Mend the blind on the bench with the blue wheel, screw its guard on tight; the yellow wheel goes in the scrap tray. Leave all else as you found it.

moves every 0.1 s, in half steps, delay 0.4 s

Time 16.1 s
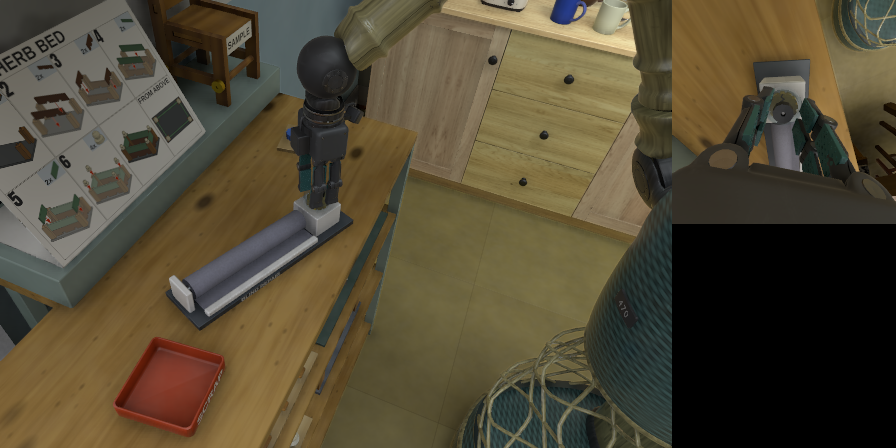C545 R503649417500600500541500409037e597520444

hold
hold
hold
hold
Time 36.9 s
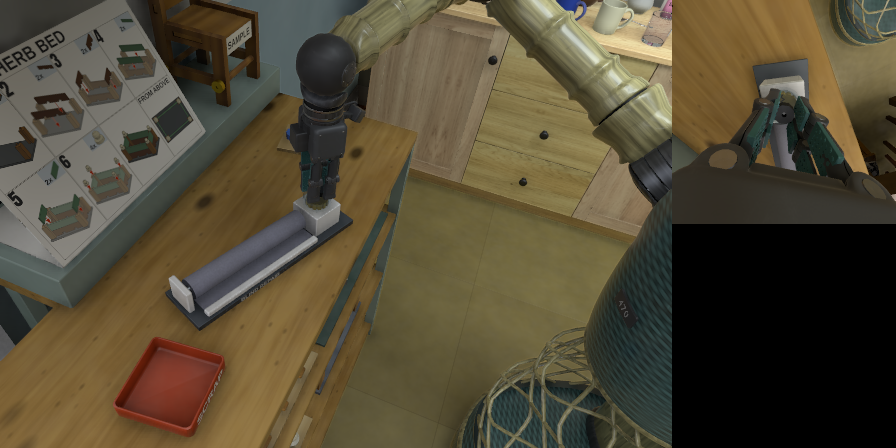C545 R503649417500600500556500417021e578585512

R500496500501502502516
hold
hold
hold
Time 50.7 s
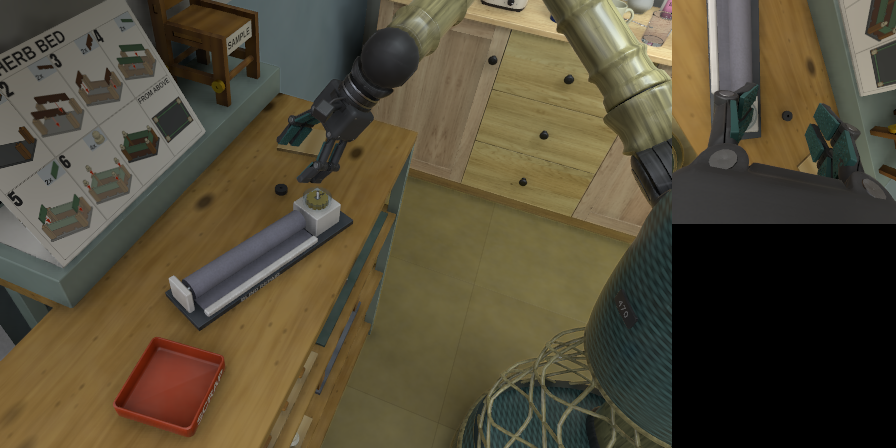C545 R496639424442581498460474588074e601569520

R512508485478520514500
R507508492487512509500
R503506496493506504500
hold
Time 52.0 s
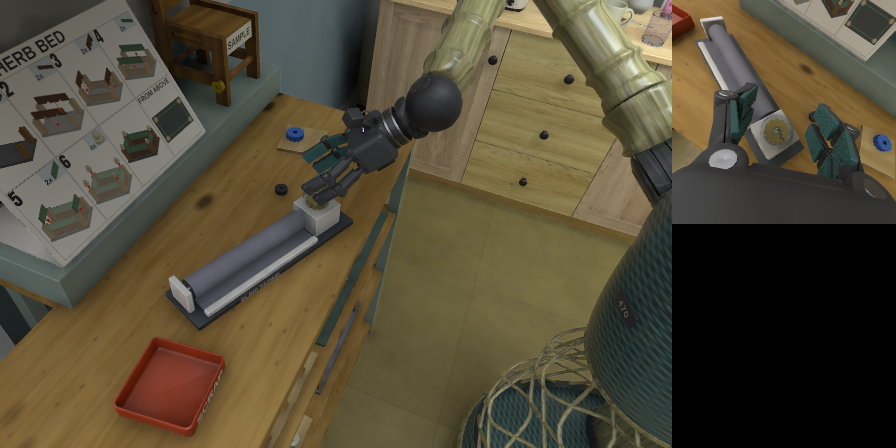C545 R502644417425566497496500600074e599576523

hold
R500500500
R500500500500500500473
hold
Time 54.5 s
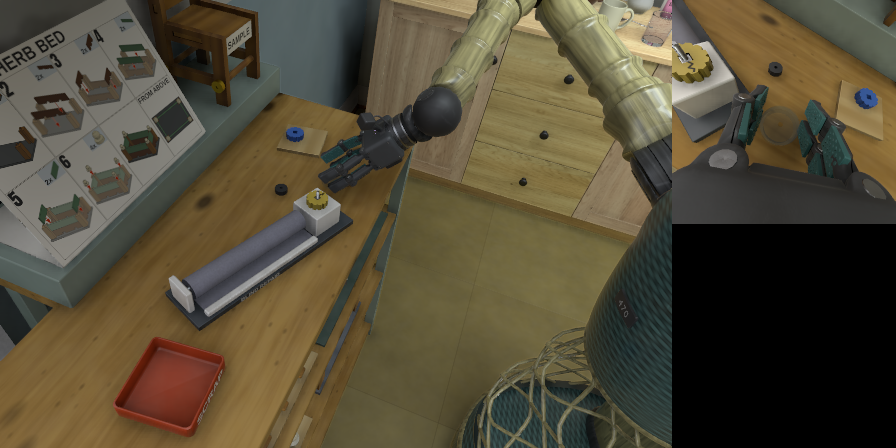C545 R511663444425566503504500600051e617596541

hold
hold
hold
hold
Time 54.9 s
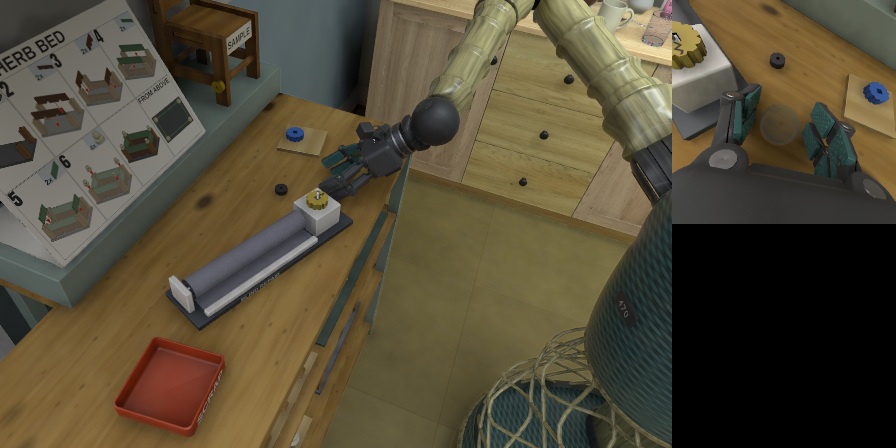C545 R511665444425566503505500600066e616597541

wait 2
R501486497
R501470497
R501444497e515488503
R498422496501498502500e519484501
R494410485501496502500
R490412467501496502496
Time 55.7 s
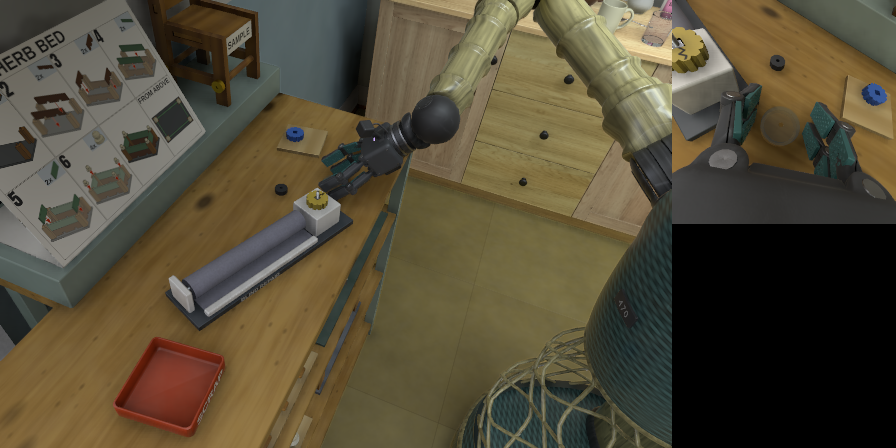C545 R511662443425566503504500600066e617596541

R481438438499494503500
R475470414500494504500
R470490408500494504500
R473496413500494504500
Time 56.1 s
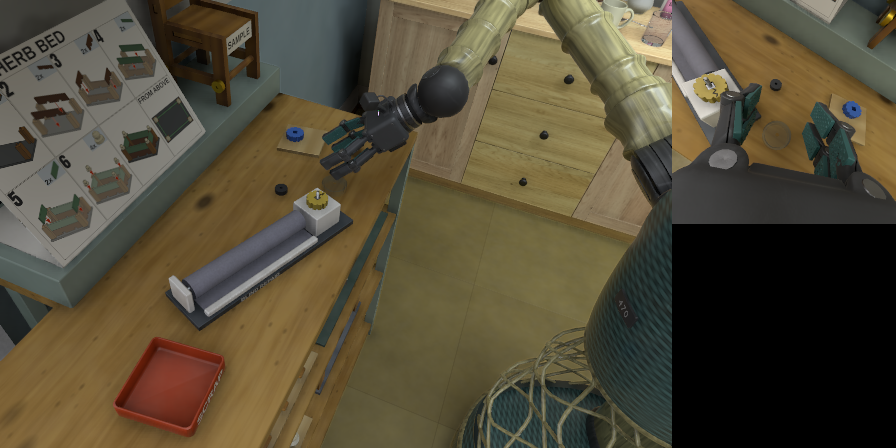C545 R510645440424565502502500600062e619589539

R481498438499494503500
R489500463501496502500
R496500484
hold
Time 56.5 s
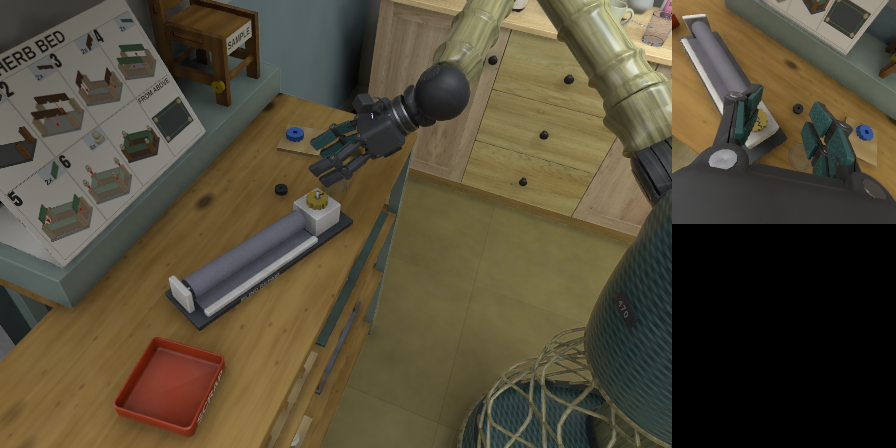C545 R504641422423563499498500600062e604577527

hold
hold
R500508500
R500520500
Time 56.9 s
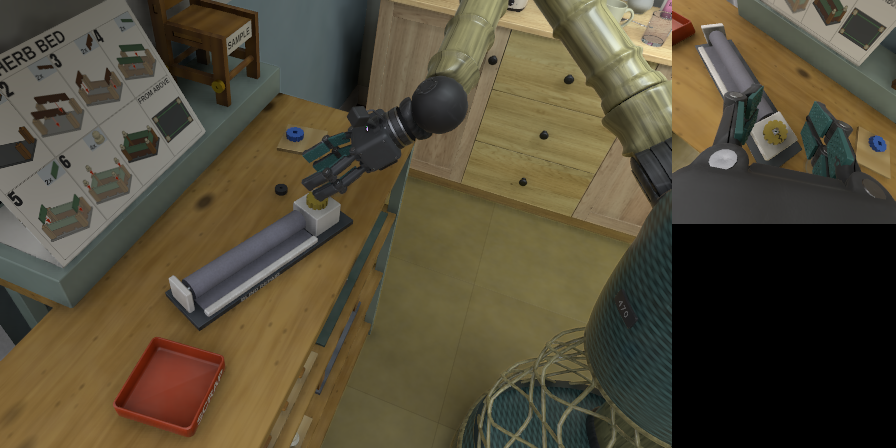C545 R503641417422563498496499600062e600575523

R500532500
R500540500
R500534500
R500524500
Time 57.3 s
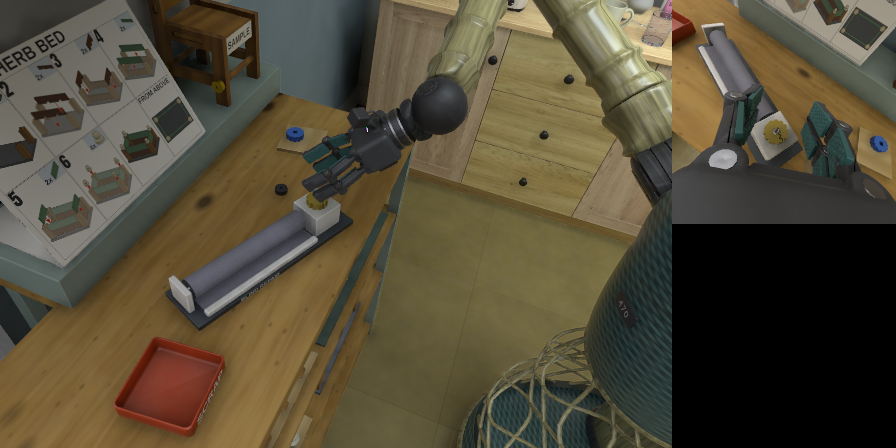C545 R503643417422563497496500600062e599575523

R502512499
hold
hold
R499498498500500500470
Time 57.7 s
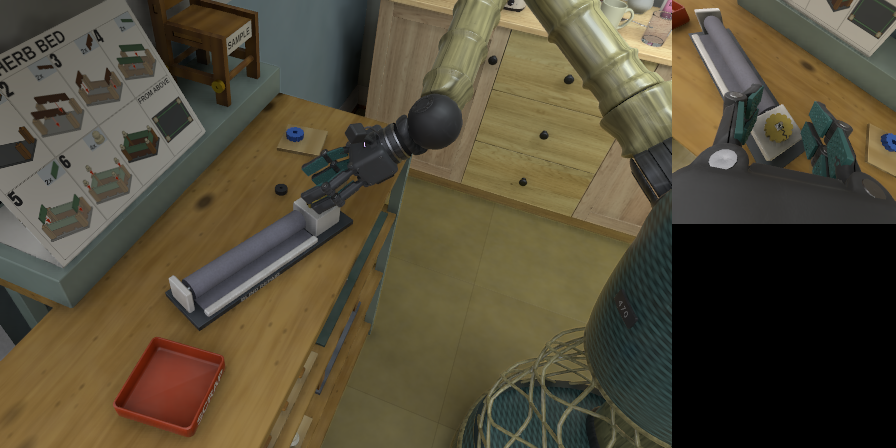C545 R502650417422563497496500600062e597578523

hold
hold
hold
hold
hold
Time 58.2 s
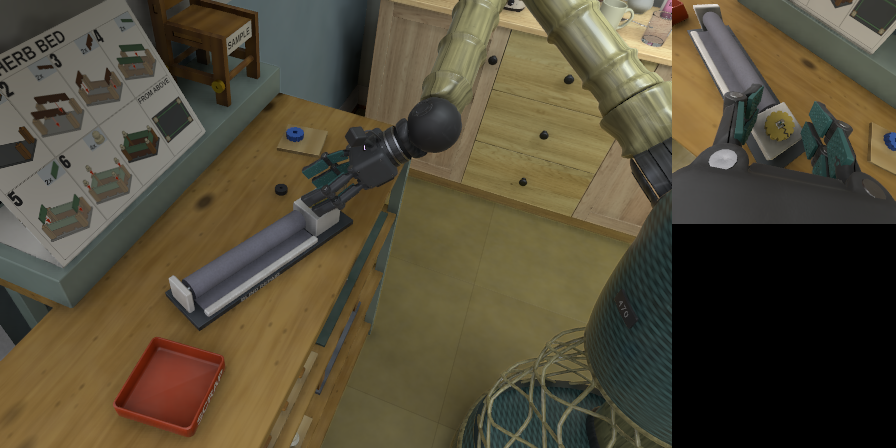C545 R502650417422563497496500600054e597578523

R502490499
R502478499e507500505
R499458498e512492505
R495448491e509478495
R477458460e477464465
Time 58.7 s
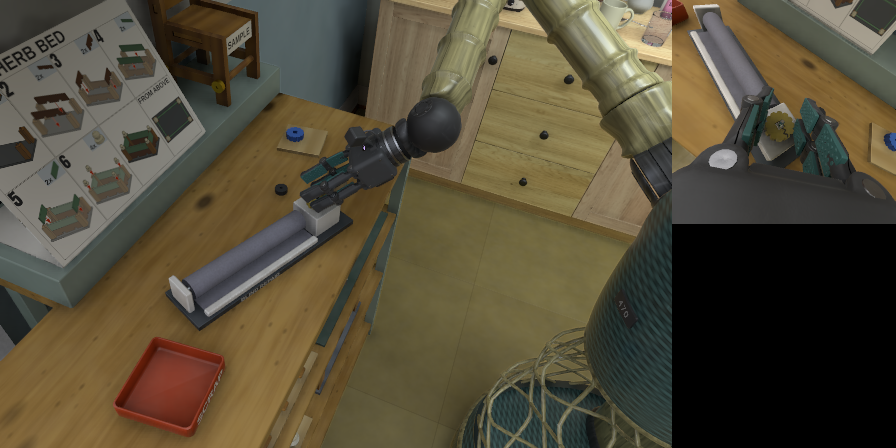C545 R502650417422563497496500600038e597578523

R457478426e441458434
R445494407500498500500e422462415
R446496404
R446498406
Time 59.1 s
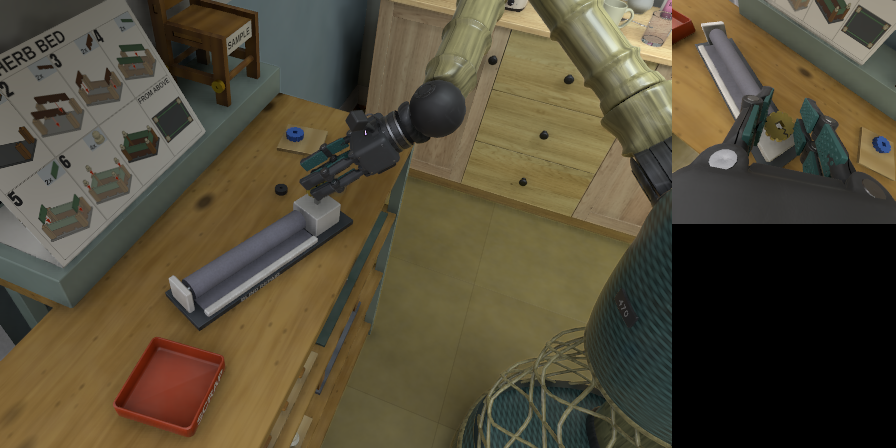C545 R501640414422563497496500600038e596574521

R446500404
R444500405
R445498407
R445498407499498503500
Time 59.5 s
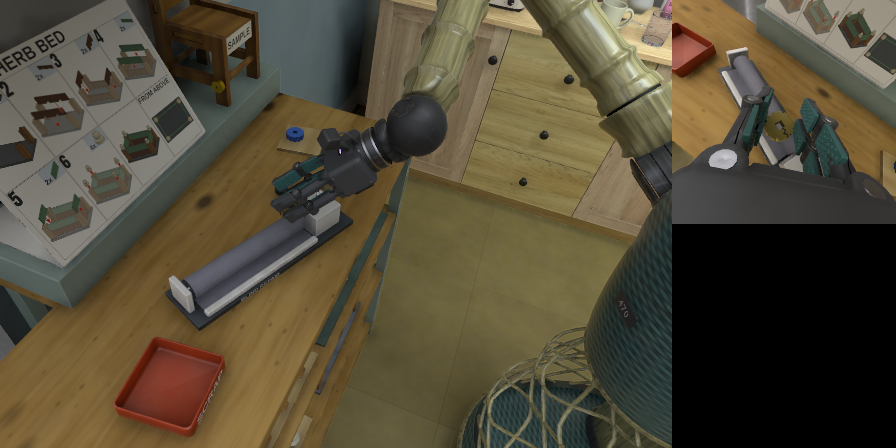C545 R489639394423563497496500600038e580567501

R445500404
R445500404
R445498407500498500500
R445500407
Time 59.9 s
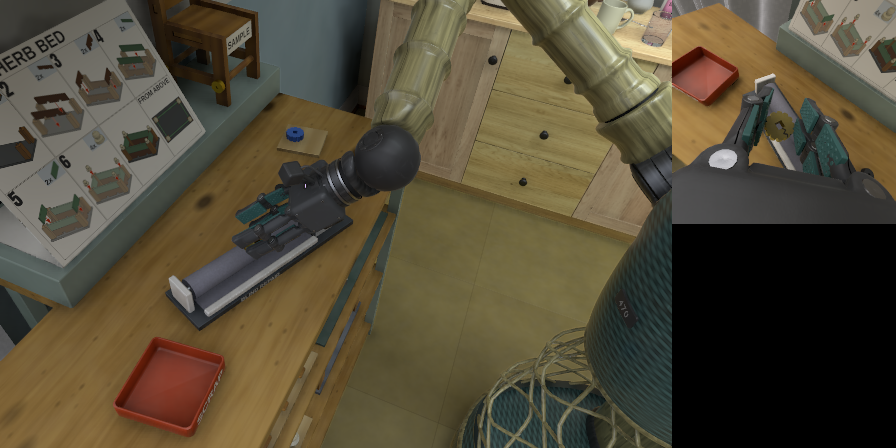C545 R477639374422563496495500600038e566564481

R445500407
R445502407
R446506409
R455530427
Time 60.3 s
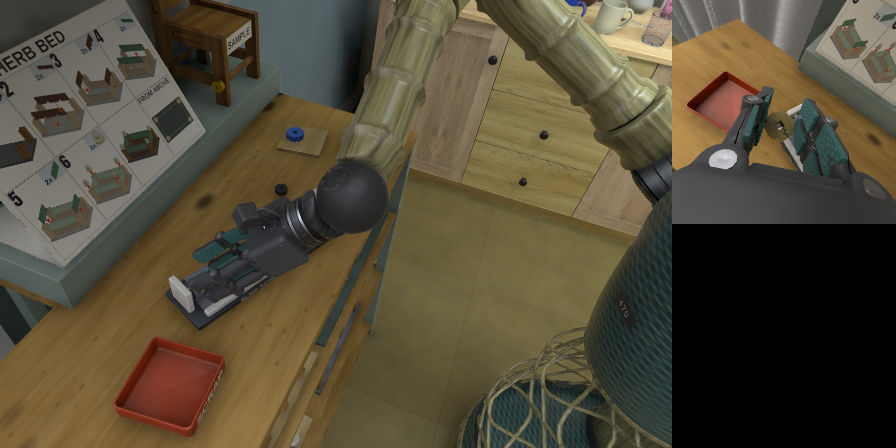C545 R465640354423563496494500600038e556565461

R466552448499498503500
R482552473
R494538492
R500518500
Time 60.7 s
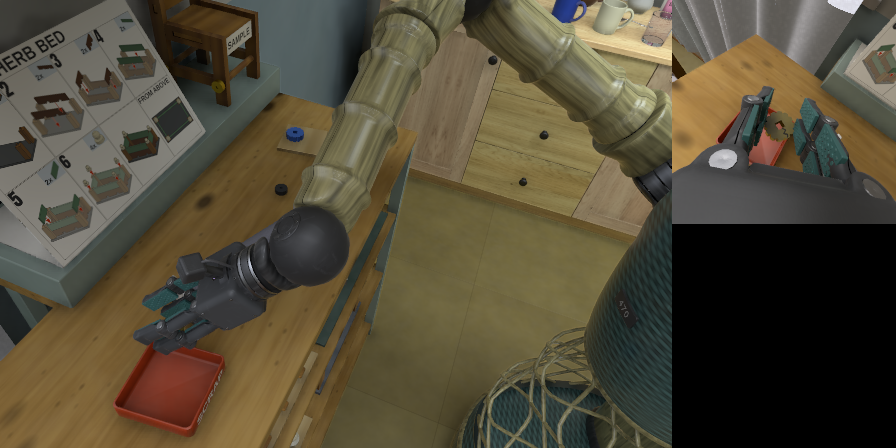C545 R454642335423563496494500600038e548570442

R501506502
hold
hold
hold
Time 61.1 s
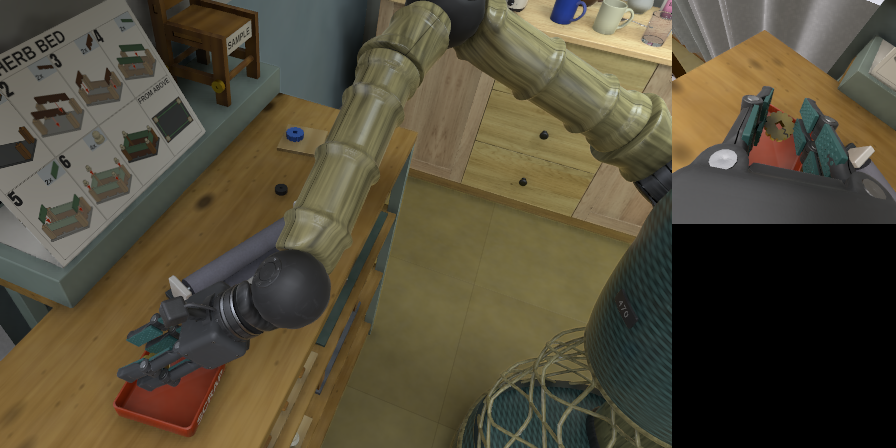C545 R452651331422563495493500600038e545575437

hold
hold
R501500502
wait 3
R506510499
R512526498
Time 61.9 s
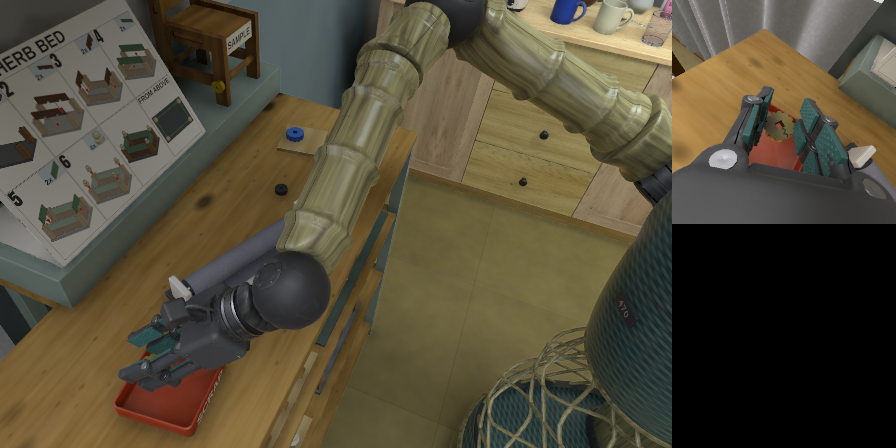C545 R452651331422563495493500600038e545575438

R511544499
R506556499
R504548498
R502532499500500500510
R502514499500500500508
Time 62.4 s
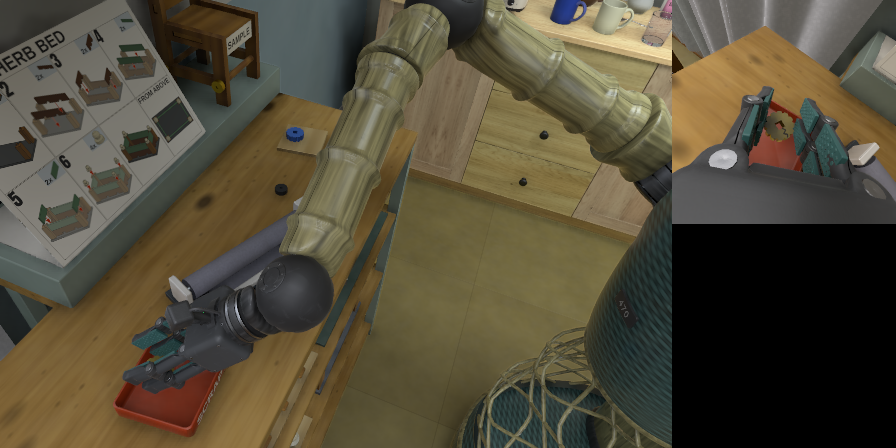C545 R453654331422562495494500600038e544577438

hold
hold
R500498500
hold
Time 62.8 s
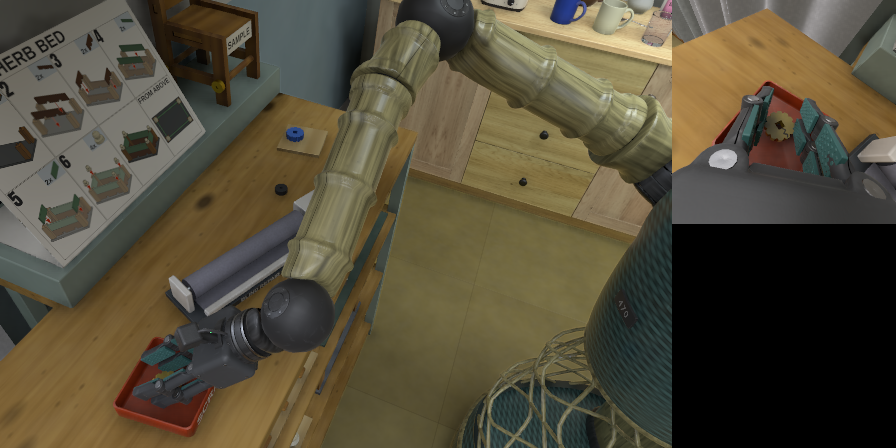C545 R454663331422562495494500600044e542581437

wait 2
R500484500
R500466500
R501436502
R503418510500502500500
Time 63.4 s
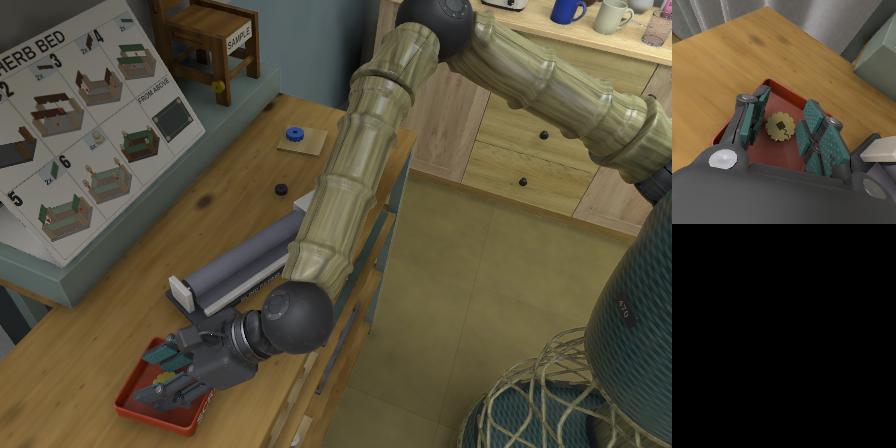C545 R454664331422563495493500600046e542581437

R512428544500504500500
R520454582499506498523
R523478605499506498500
R524492611502506499500
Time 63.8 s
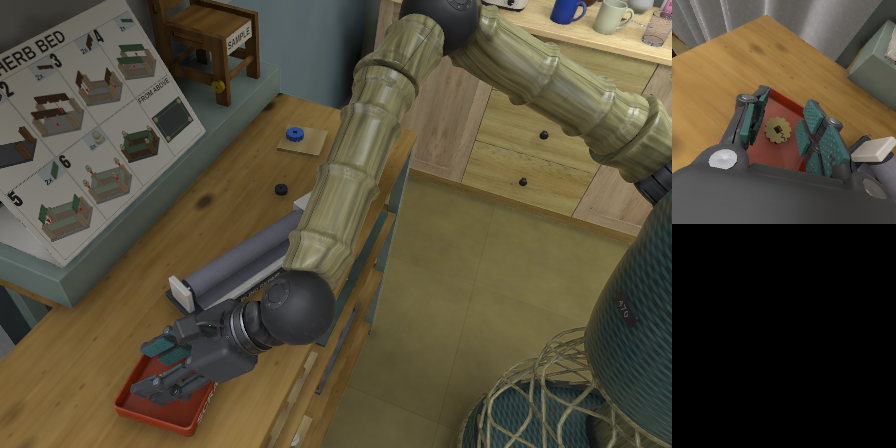C545 R454654332422562495494500600046e545574439

R526502610502506499500
R524502611500508500500
R525502613499508498500
R527502612501508497500
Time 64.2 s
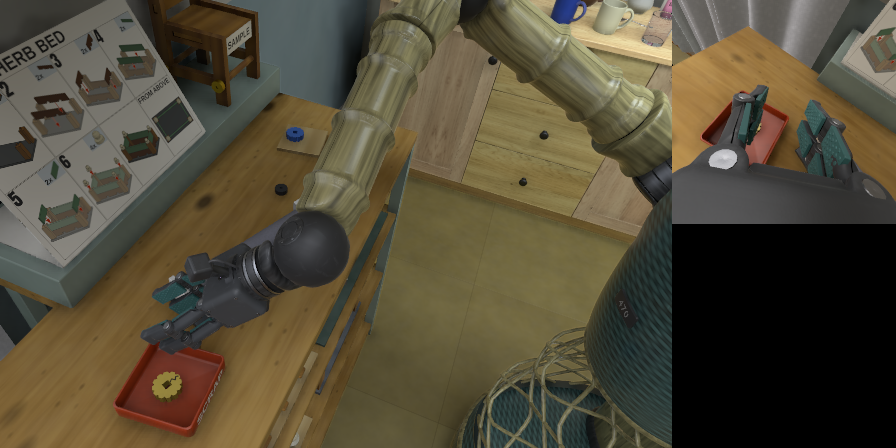C545 R458645349422563498498501600069e552569456

R526500610502506499500
R526500610502506499500e547510590
R524502611501508497500
R524500611499508498500
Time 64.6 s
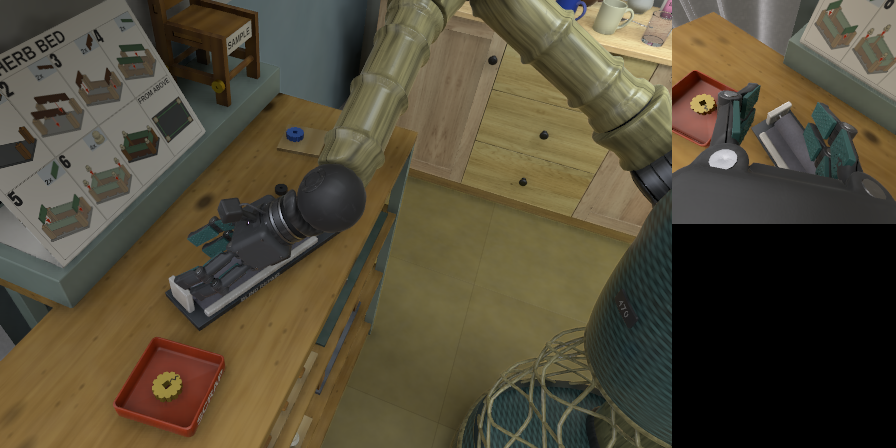C545 R463645373423563502503501600069e561568476

R525500609500506500500
R526500610502506499500
R524500611502508499500
R526502610501508497500
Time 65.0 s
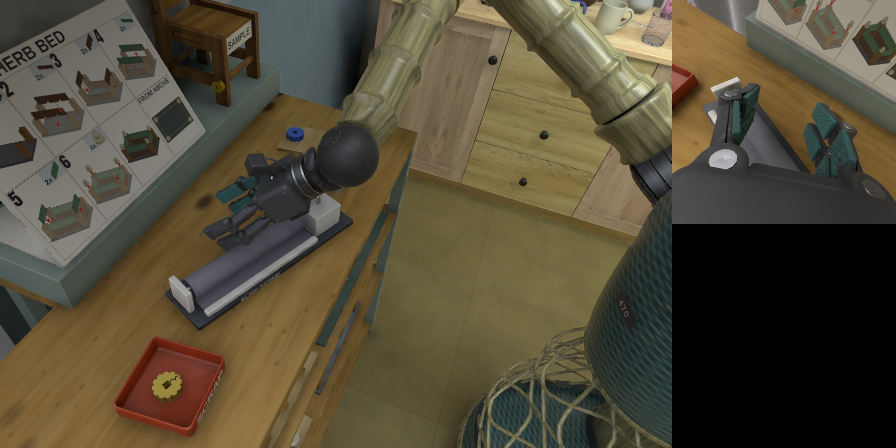C545 R469645397423564505507500600069e572570495

R525500609499506498500
R526500610500506500500
R526500610500508500500
R525500609501508497500
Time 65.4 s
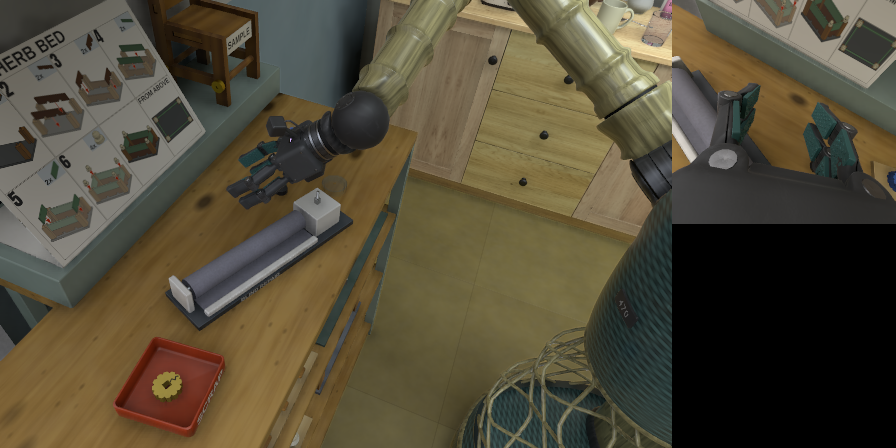C545 R474645421423564509512500599069e586574513

R525498609501508497500
R526500610502506499500
R526502610500506500500
R524502607500508500500e574560551
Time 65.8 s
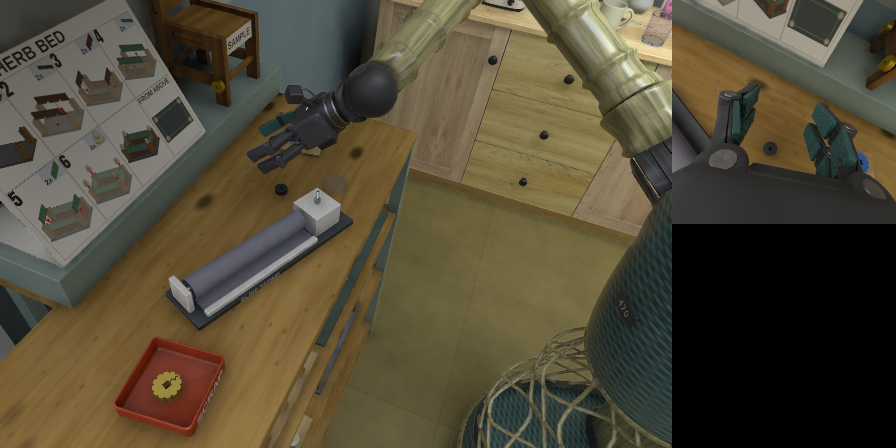C545 R480646445424564512516501599069e603581528

R523516596502508499500
R520530582502506499500
R511536551
R504534521500502500500
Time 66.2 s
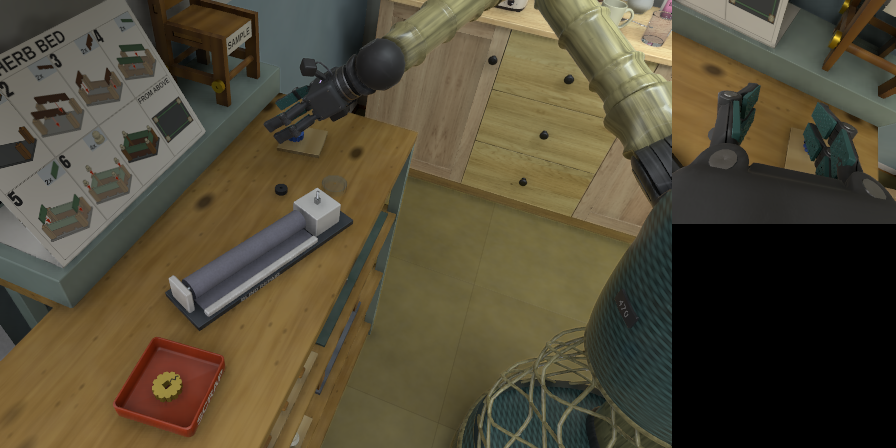C545 R485646469425565515521501598069e620593540

R501520502
hold
hold
hold
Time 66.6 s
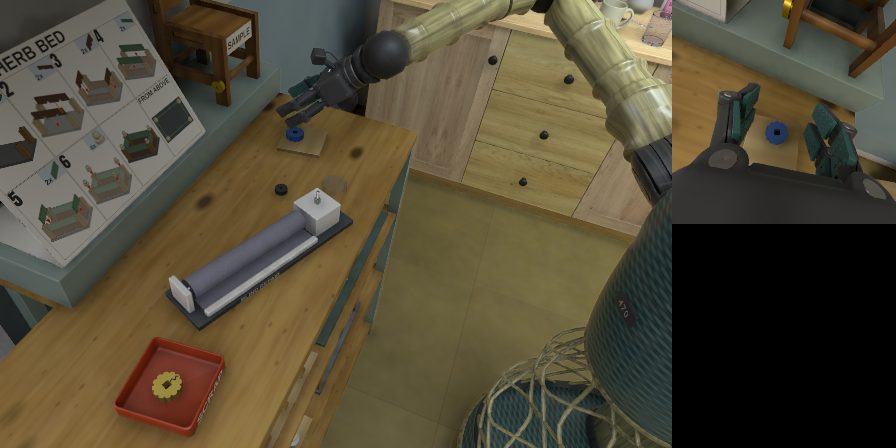C545 R488652484426565518524500597069e627601545

hold
hold
R501498497
R500498496
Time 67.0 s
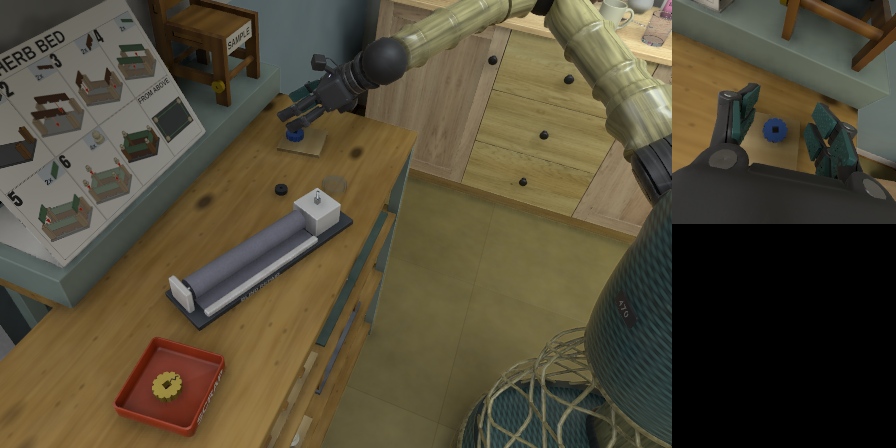C545 R489654484426565518524500597069e627601545

hold
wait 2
R500502500500504500500
R500504500500508500500
R499510498500516500500
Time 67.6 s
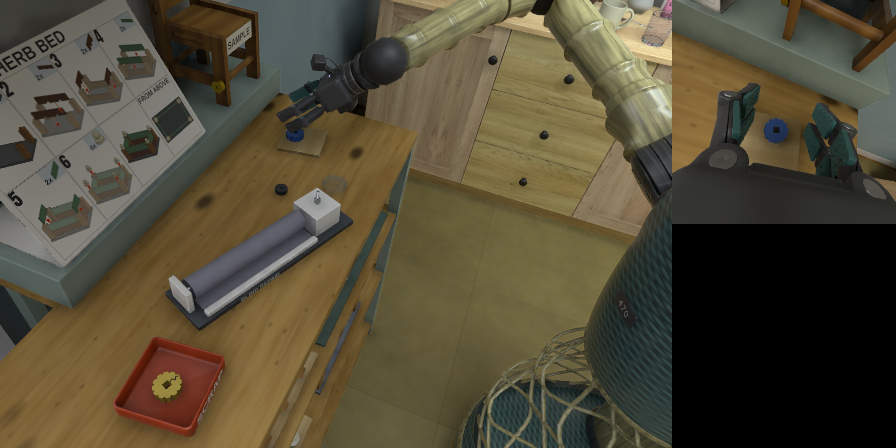C545 R489653483426565518524500597069e627601545

R499516498500520500500
R499524498502520499500
R499530498502516499500
R499528498
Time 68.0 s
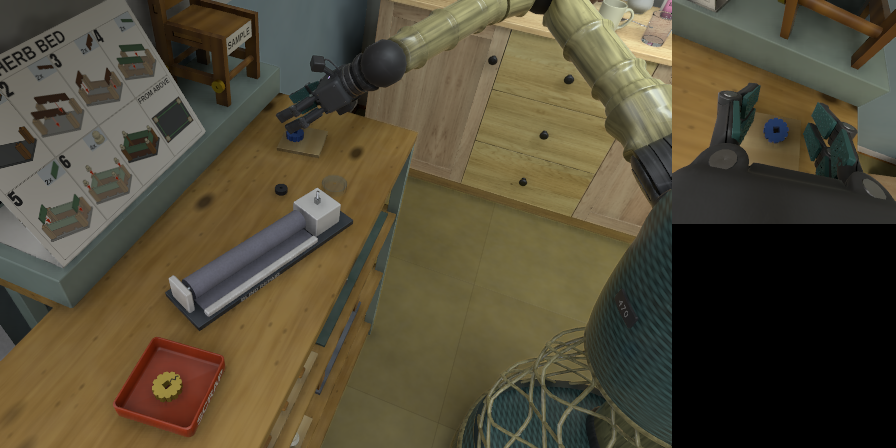C545 R488655483427565523530500595069e624600544

R500522500
R502510499
R502504499
hold
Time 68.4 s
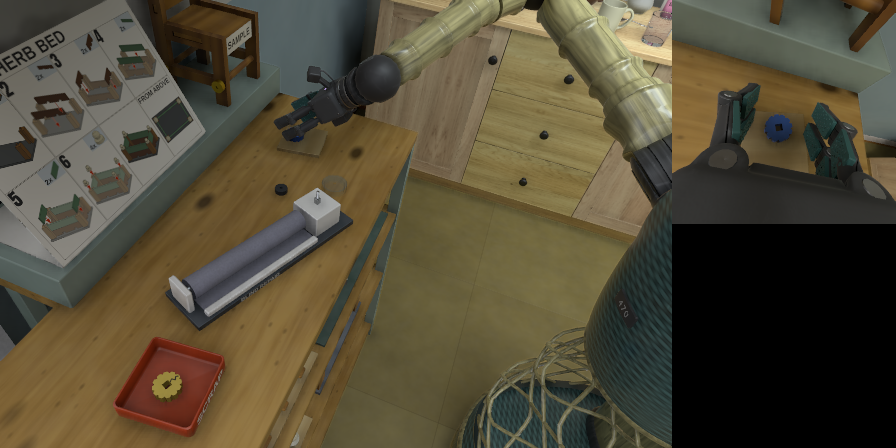C545 R488661483431565531541500591069e618597542

R500500500500500500463
hold
hold
R501498497
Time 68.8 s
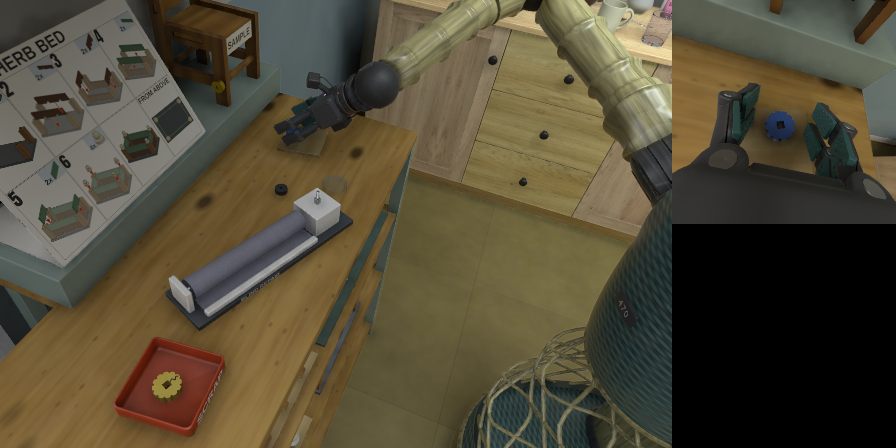C545 R488662483431565531541500591069e618598542

hold
hold
hold
hold
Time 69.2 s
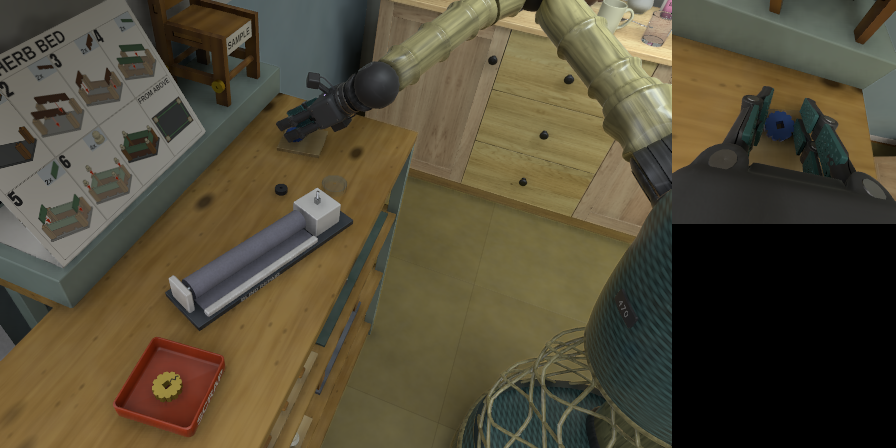C545 R488662483431565531541500591038e618598542

R500486500
R500468500
R501440497500496500500
R501418493500490500500
R506412472500482500500
R510422445500474500500
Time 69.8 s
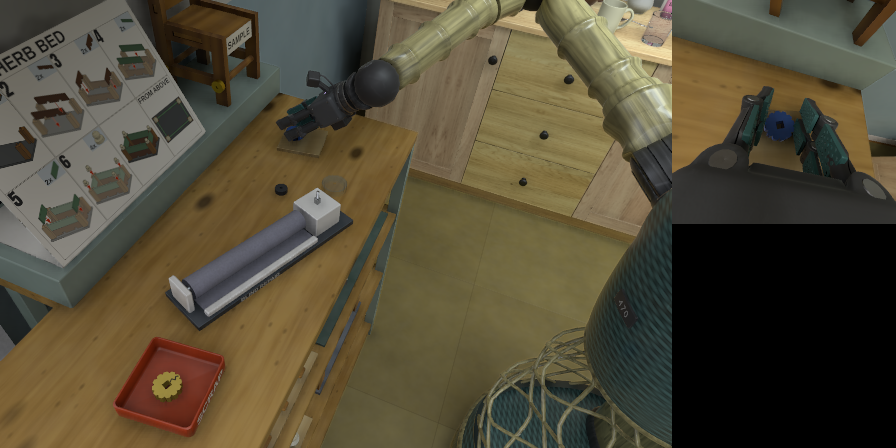C545 R488659484431565531540500591038e619597542

R515450417500468500500
R520478397500466500500
R522496391500466500500
R523500389498466501500
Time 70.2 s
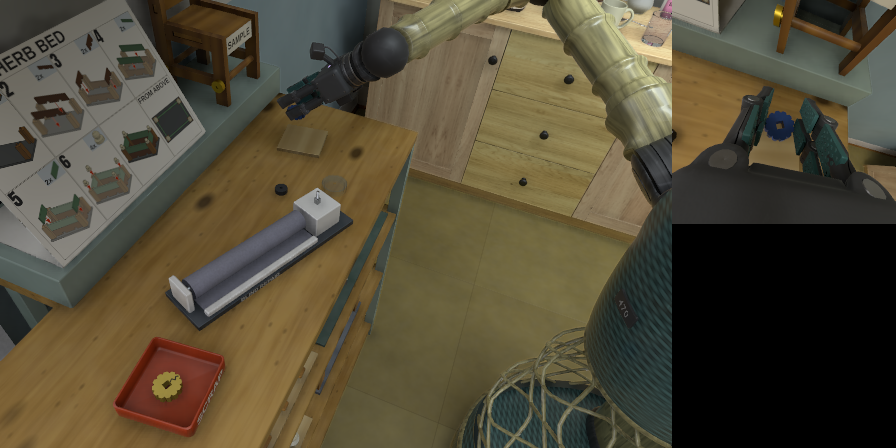C545 R489642478427565522529500596038e624594542

R523500389498464501500e478490489
R523500389500464500500
R524502390500464500500
R524500390498466501500
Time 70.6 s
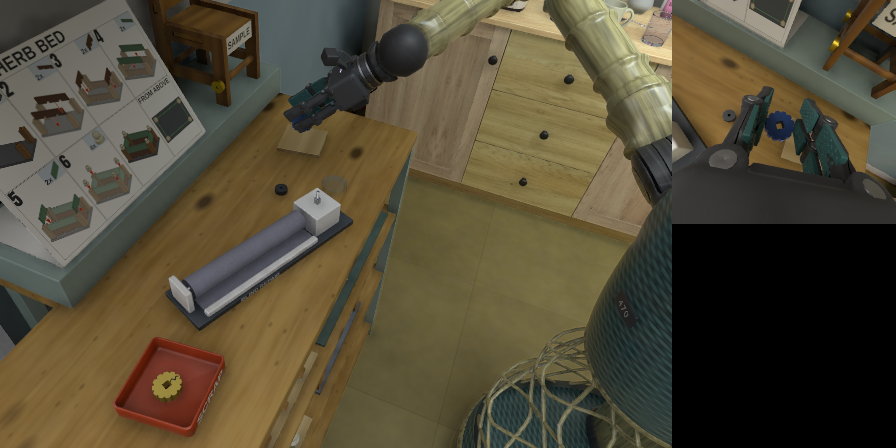C545 R494640455424565504504500600038e621589540

R522502396497468499500
R519504407499470498500
R514508432500476500500
R510510459498486501500
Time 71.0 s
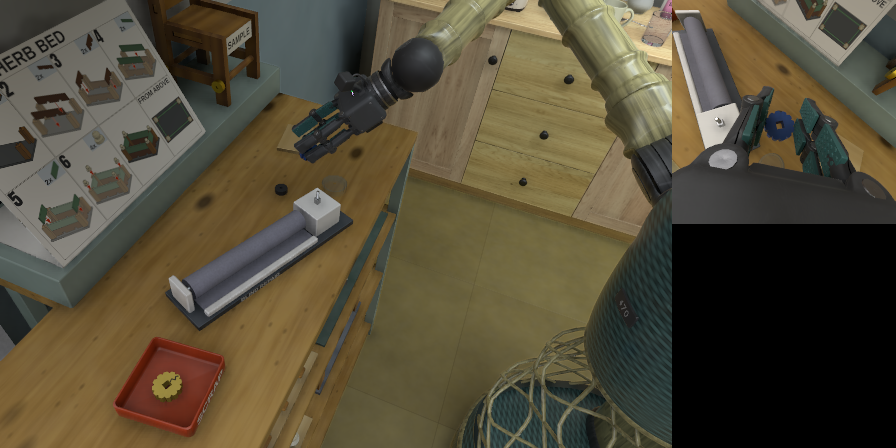C545 R499639432425565485479500598038e615585536

R504508482
R502504495500498500500
hold
hold
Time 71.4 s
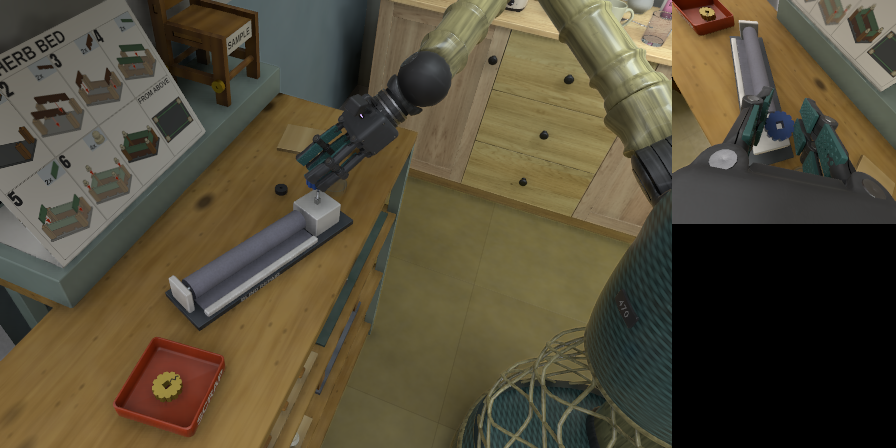C545 R502641417429565472463500593038e610581532

hold
hold
hold
R500500500
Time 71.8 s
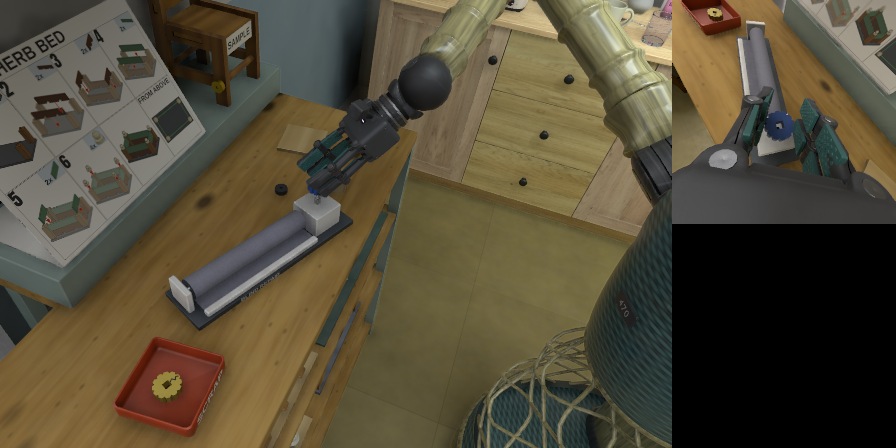C545 R503641417429565472463500593038e609581532

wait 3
R499508498
R499518498
R500526500
R500528500
R500522500
R499516498
hold
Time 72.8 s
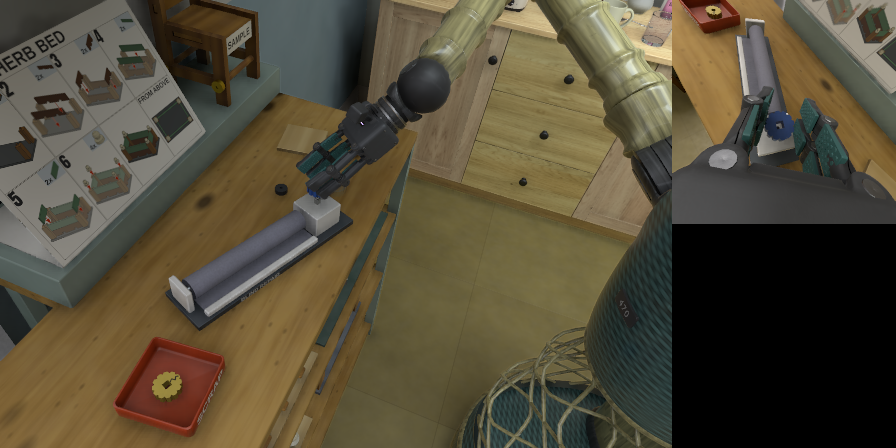C545 R502644417429565472463500593038e608583532

hold
hold
R500504500
R500508500
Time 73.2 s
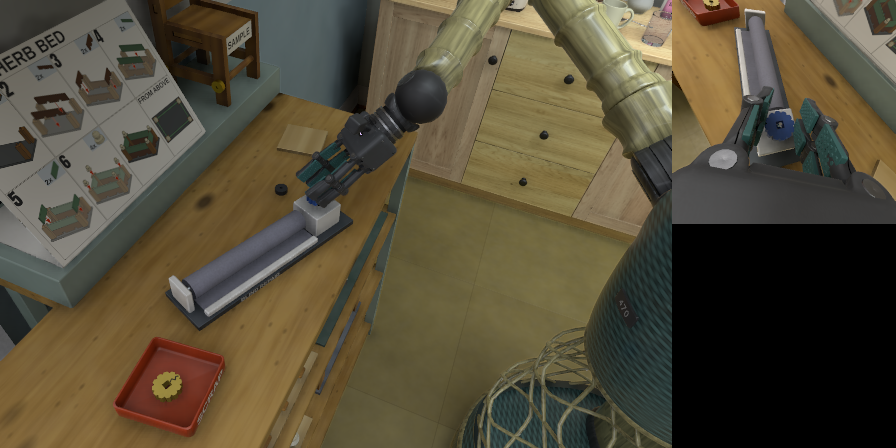C545 R502648417429565471462500593038e607584532

R500512500
R500510500500500500516
hold
R499502498
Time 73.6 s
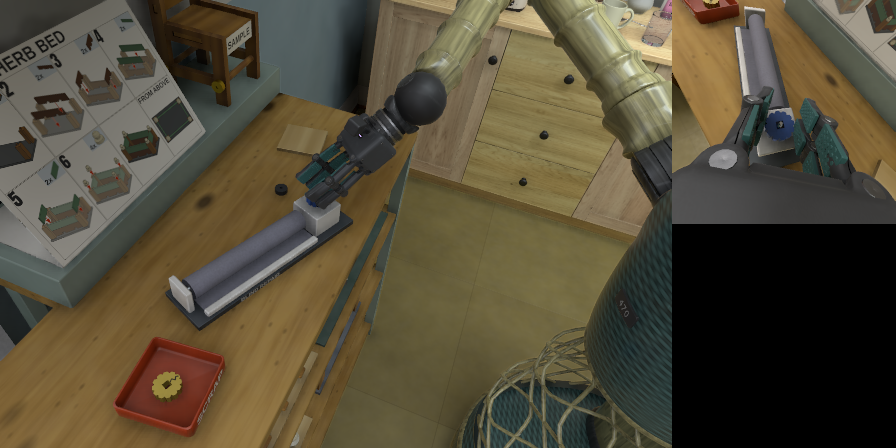C545 R502649417429565471463500593038e607585532

hold
hold
hold
R502488499
